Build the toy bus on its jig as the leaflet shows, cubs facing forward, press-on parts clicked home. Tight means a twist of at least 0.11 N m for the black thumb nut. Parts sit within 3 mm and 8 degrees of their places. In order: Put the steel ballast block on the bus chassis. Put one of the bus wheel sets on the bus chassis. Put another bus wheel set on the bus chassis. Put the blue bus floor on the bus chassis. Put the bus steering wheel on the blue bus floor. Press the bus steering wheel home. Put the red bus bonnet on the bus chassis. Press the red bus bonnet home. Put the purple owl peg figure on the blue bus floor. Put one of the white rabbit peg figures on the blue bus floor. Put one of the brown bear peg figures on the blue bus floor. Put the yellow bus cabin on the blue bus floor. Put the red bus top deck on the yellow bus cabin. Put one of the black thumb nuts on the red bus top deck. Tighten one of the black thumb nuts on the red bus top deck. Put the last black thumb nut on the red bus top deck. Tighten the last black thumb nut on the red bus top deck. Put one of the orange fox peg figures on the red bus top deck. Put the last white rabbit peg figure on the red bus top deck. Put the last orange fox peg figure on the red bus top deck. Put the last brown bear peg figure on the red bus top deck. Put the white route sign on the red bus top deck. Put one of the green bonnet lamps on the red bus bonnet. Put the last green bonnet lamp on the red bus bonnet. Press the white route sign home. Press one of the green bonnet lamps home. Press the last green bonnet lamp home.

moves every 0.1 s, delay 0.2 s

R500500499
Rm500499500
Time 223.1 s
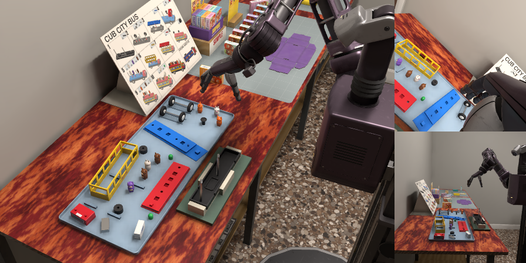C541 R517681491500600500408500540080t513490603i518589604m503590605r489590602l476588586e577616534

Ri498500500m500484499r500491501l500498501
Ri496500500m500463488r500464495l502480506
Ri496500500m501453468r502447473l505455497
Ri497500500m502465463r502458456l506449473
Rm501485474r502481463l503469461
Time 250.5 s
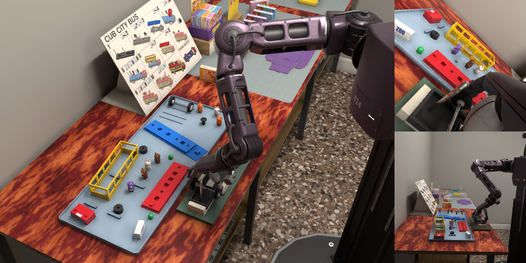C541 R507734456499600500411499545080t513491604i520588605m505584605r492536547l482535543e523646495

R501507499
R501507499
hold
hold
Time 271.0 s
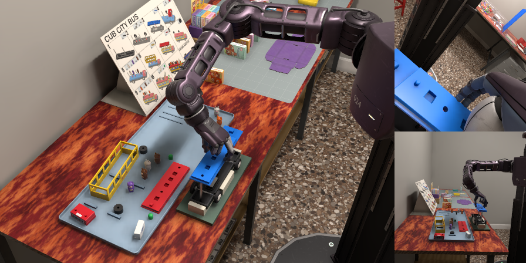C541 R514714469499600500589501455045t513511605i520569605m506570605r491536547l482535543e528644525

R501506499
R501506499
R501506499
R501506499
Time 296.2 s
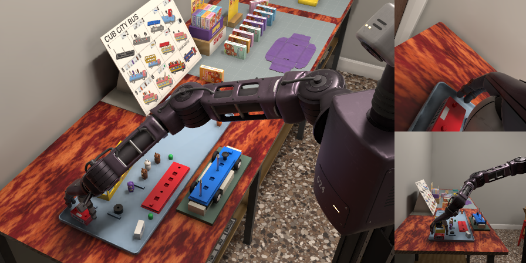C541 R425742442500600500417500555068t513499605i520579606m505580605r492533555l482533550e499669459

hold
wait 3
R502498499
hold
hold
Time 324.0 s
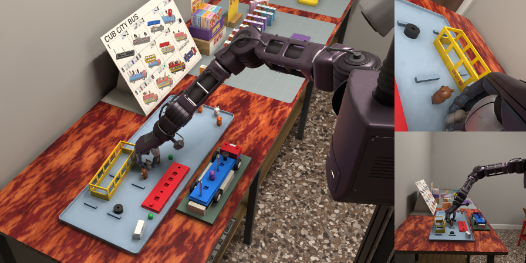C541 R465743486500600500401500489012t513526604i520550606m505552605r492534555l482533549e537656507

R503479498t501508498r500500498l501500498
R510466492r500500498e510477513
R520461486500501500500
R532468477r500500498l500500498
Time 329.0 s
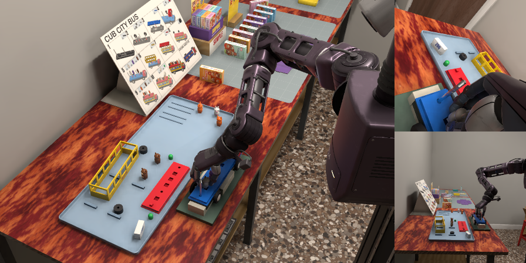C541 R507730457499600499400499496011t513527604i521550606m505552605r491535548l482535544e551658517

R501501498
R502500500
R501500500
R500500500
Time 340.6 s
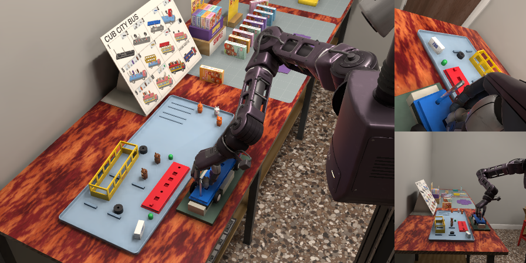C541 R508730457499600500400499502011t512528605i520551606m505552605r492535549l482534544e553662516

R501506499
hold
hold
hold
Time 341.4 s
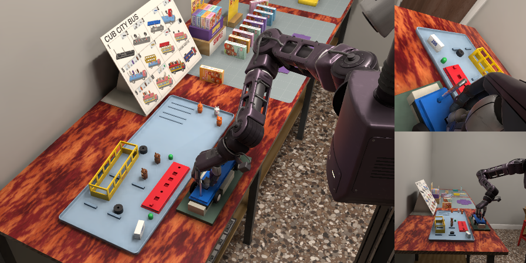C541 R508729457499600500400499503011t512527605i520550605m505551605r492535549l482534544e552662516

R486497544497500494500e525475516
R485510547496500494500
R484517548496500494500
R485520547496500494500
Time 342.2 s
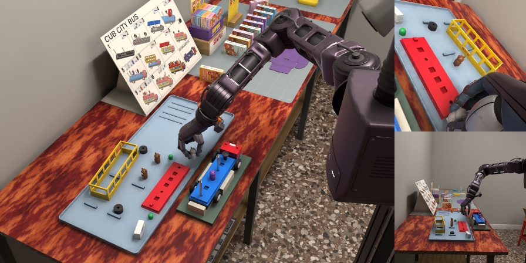C541 R498733489515598491401515503011t512527605i520550605m505552605r492535549l482534544e564651523

R499515505
hold
hold
hold
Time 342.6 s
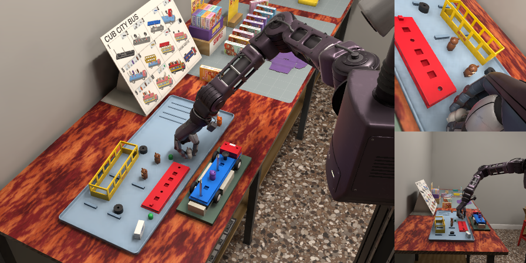C541 R496741496517598489402518502011t512527605i520550605m505552605r492535549l482534544e560653522

hold
hold
R501500498
hold
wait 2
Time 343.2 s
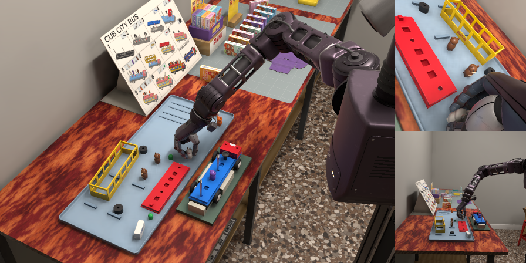C541 R496741495517598489402518502011t512527605i520550605m505552605r492535549l482534544e561653522

R501501499501500502500
R501503498502500503500
R502504498503500504500
R502505498504500504500
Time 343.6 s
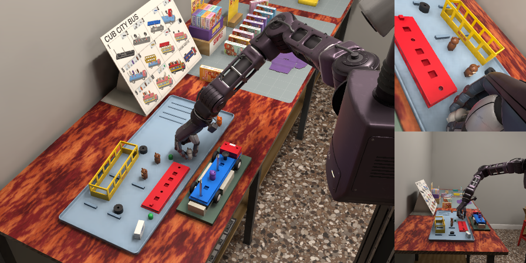C541 R496741495515598490401516502011t512527605i520550605m505552605r492535549l482534544e561654522

R501505499503500504500
R501504498503500504500
hold
hold
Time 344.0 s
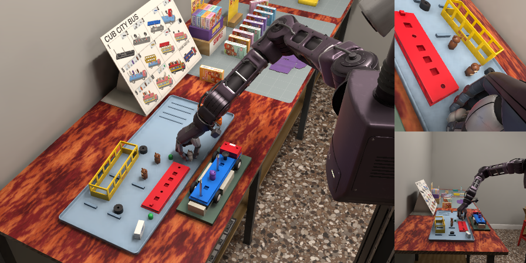C541 R496743495510599494401510503011t512527605i520550605m505552605r492535549l482534544e562656522

hold
hold
hold
R501501500
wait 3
Rt502507498i499496499m501498499
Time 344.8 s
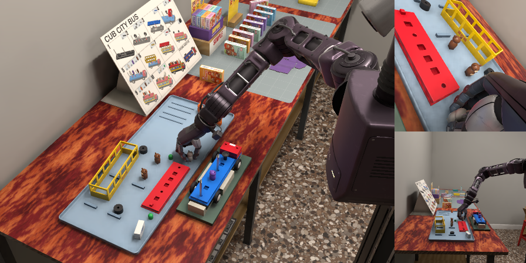C541 R496743495509599495400509503011t512527605i520550606m505552605r492535549l482534544e563657522

Rt501502500i500499500m500499500
Rt500499500i500501500m500501500
Rt500497500i500503500m499503500
Rt500495500i500505500m500505500
Rt500489499i500512499m500511500r500500502l501499502
Rt500492500i499509500m501507500l501498503
Rt500496500i499505500r500497503l500499504
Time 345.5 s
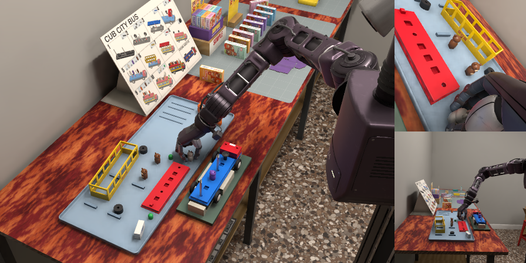C541 R496744495509599495400509503017t512524605i521553606m504555605r492535549l482534544e563657522

Rr500498503l500500503
Rr500499503l500500502
R500499499r500500502
R500495499l500500501
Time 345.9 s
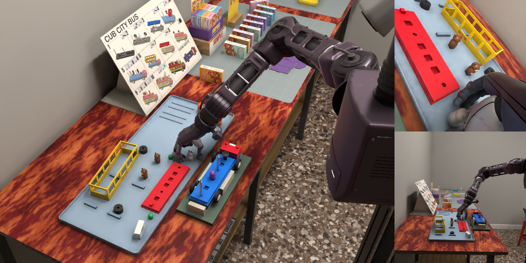C541 R496744495509599495400509503032t512517605i520562605m505562605r492533552l482533548e563657522

R500491499r500500501
R499487500
R499485500r500501501
R498483500e503489503
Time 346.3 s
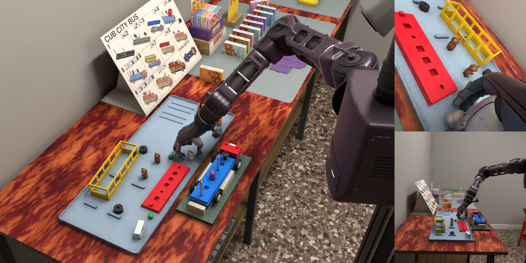C541 R496741495509599495400509503032t512517605i520562605m505562605r492533554l482533549e563655523

R499483500e503488503
R499485500
R500488500
R500493499
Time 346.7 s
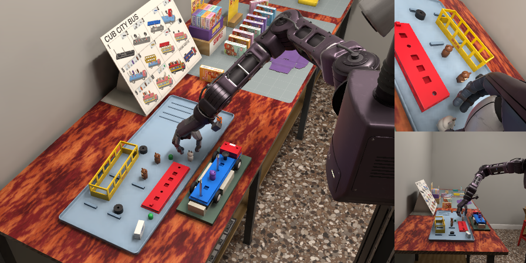C541 R495735496509599495400509503032t512517605i520562605m505562605r492534555l482533550e565651524

hold
hold
hold
R502503499502496504500i500499500m500499500
R504507498504493507500
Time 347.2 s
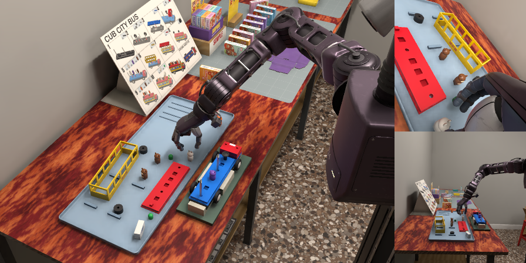C541 R495733496509599495400509503032t512517605i520562605m505562605r492534555l482533550e565651524

R504515498504493508500
R503521498503495505500
R502522498
R501516499
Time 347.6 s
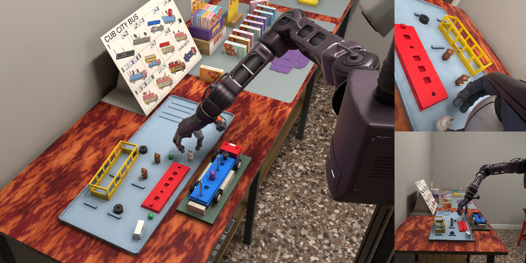C541 R496737496501600500400501496031t512517605i520561605m505561605r492534555l482533550e566654524

R501509499
hold
hold
hold
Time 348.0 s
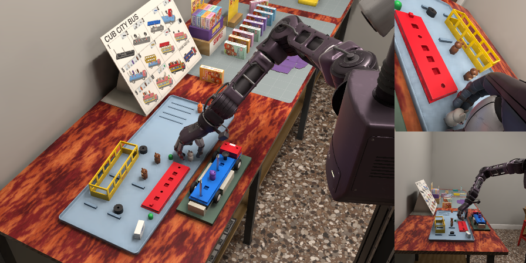C541 R497743495500600500400500494031t512517605i520561605m505561605r492534555l482533550e565657523

hold
hold
R499498500
hold
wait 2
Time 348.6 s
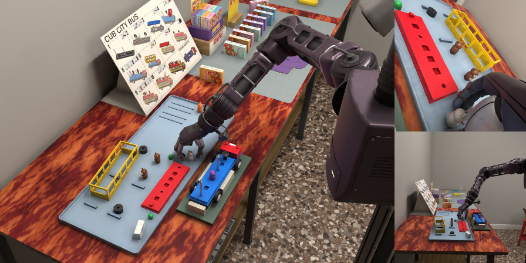C541 R496742496500600500400500494031t512517605i520561605m505561605r492534555l482533550e565656523

Rt500506500i500495500m500495500
hold
Rt500506500i500495500m500495500
Rt500505500i500495500m500495500
Rt500505500i500495500m500495500
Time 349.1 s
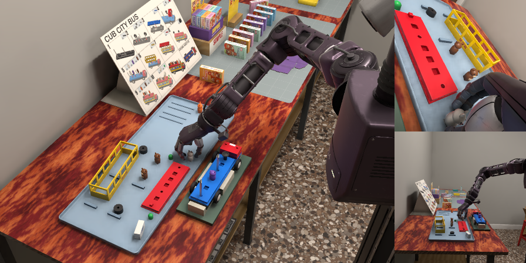C541 R496742496500600500400500494022t512522605i520556605m505557605r492534555l482533550e565656523

Rt500505500i500494500m500495500
Rm500495500
Rt500501500i500500499m500495500
Rt501507498i500497499m500499499
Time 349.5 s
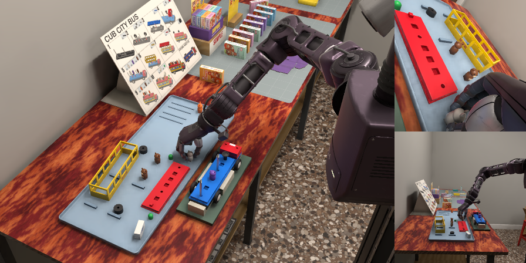C541 R496742496500600500400500494013t512526605i520551606m505551606r492534555l482533550e565656523

R500500499t501510497i499496498m500499498r500500498l501500498
R501494497t501509497i499496499
R502484493t501507498r500500498
R505473483i499495499m500497499r500500498l500500498
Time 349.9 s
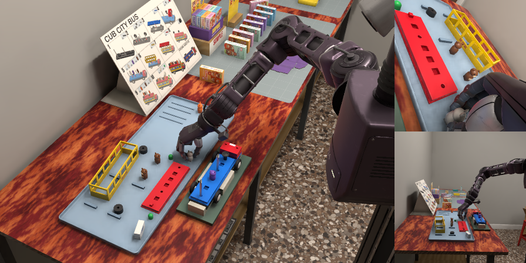C541 R496742495500600500400500494012t512527605i520552606m505551605r492534554l482533548e565656523

R509466469t501506499r500500498
R513464456
R515466450t501507498r500501498l500501499
R515468449499501500500t502509498e490497498
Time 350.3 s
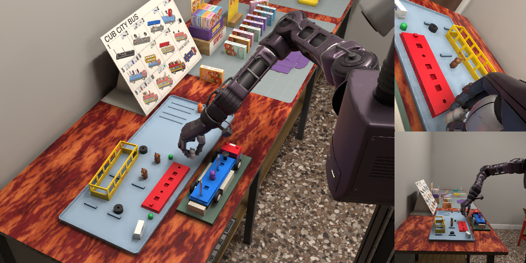C541 R499730485500600501400500494012t512527605i520552606m506551605r492534551l482533546e568653524

R515470448t502509497i499495498m499497499l500501499e482499495
R514481450r499501498l500501499e475505491
R513500455l500501499
R510517467m500497499
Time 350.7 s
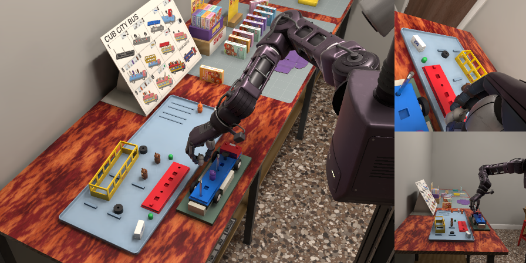C541 R505719465500600500400500495011t512527605i520552606m505551605r492535550l482534545e561653522

R505528483
R501526495
R501515499
hold
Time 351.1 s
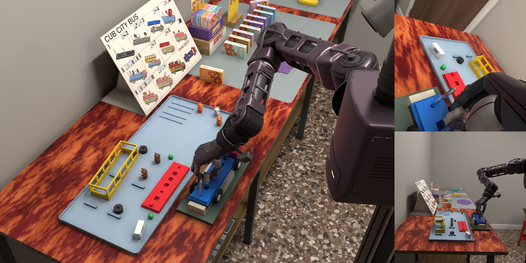C541 R508727457500600500400500496011t512527604i520552605m505551605r491536549l482535544e555661518

hold
hold
R499502500500502500500
R499504500500503500500
R499505500
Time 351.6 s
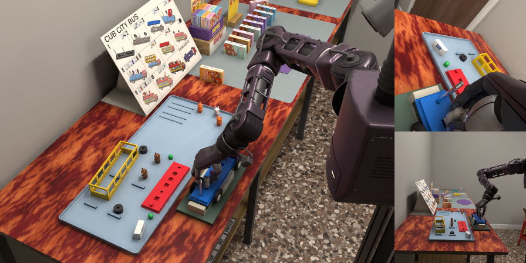C541 R508728457500600500400500495011t512527604i520552605m505551605r491536549l482535544e555661518

R500505500
R501506500500501500500
R501506499
R500505499t500506499i500495499m500498499
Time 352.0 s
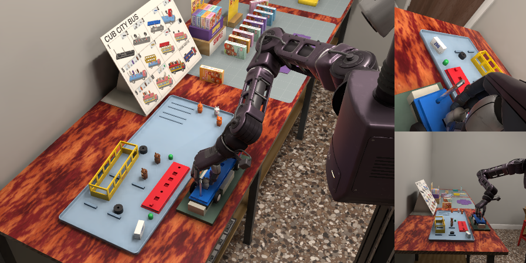C541 R508730457500600500400500498011t512527604i520552605m505550605r491536549l482535544e555663517

Rr500500501
Rl501499500
Rt501508498
hold
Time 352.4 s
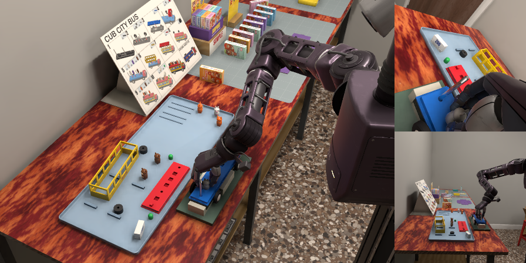C541 R508732457500600499400500499011t512527605i521551606m505550605r491535549l482534545e555663517

R500500499t500504499i499498499m500499499
Rt500499500i500499500m500499500l500501500
R500499499t500497500i500502500m500502500
Rt500496500i500504500m500504500
R500495499t500491500i500510500m500511500r500499501l500500501
R500489499t501493500m500509501r500500502
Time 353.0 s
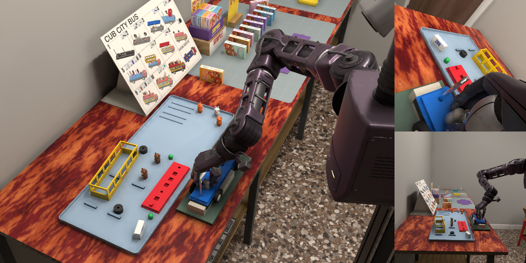C541 R508732457500600499400500499015t512525605i521553606m505551605r491535550l482535545e554663517

R499480500i499505500l501498503
R498472502m500501500r500500502e501482505
R489473510501503500500l500499503
R476482523501506500500r500500502
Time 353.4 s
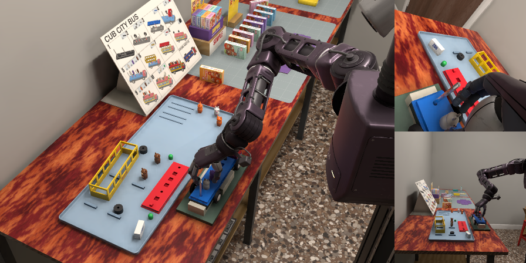C541 R507725457500600499400500499031t512517605i520561606m505561606r491535552l482533547e555660518

R465494534500509500500
R460503539500510501500r500500502l501500501
R460509540500510500500
R461511539501510500500t500501500
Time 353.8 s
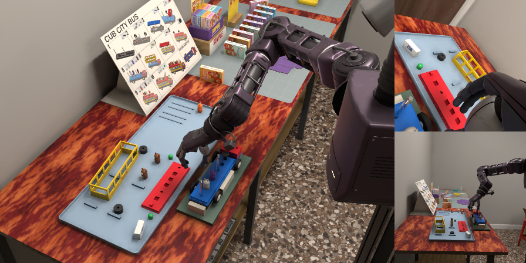C541 R495721469500600500400500509031t512517605i520561606m505560605r491535554l482533549e556655520

R461512538500510501500r500499501
R461514537500510501500e486501493
R465517534501508501500
R472520527501507500500
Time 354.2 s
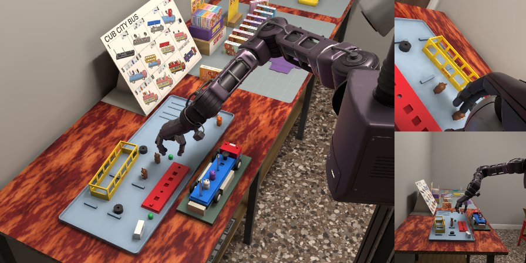C541 R480726485500600499403500523030t513518605i520561606m505560605r492534555l482533550e552655518

R482518518501505500500
R492510508
hold
hold
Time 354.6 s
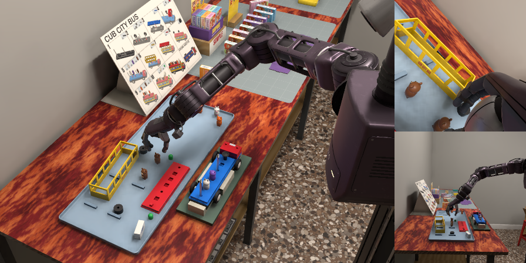C541 R471733493500600500404500529030t513518605i520561606m505560605r492534555l482533550e547658515

hold
hold
R501500499
R502500499
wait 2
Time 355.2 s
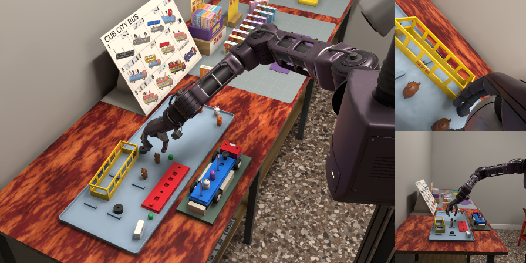C541 R471733493500600500404500529030t513518605i520561606m505560605r492534555l482533550e548658515

hold
R501513499500502500500
R501524499500504500500
R501528499500504500500
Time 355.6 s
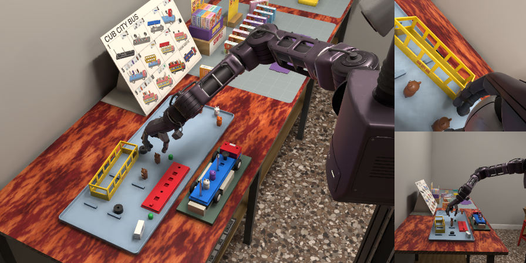C541 R472733493500600500404500530030t513518605i520561606m505560605r492534555l482533550e548658515

R501520499
R501511499
hold
hold
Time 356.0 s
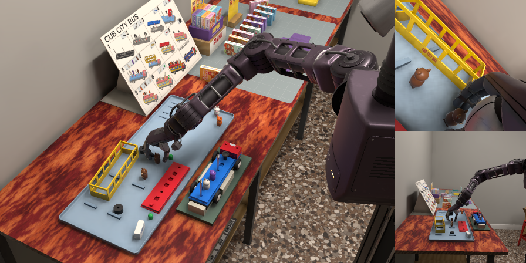C541 R472743493500600500406500533030t513518605i520561606m505560605r492534555l482533550e546664512

hold
Rt500506500i500494500m500495500
hold
Rt500506500i500494500m500495500
Rt500505500i500493500m500495500
Rt500505500i500494500m500495500
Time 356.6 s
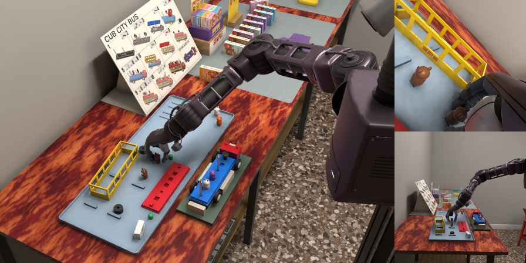C541 R472743493500600500406500533021t513523605i520556606m505556605r492534555l482533550e546664512

Rt500506500i500493500m500495500
Rt500501499i500498499m500495500
Rm500497500
Rt501508498i499495499m500498499
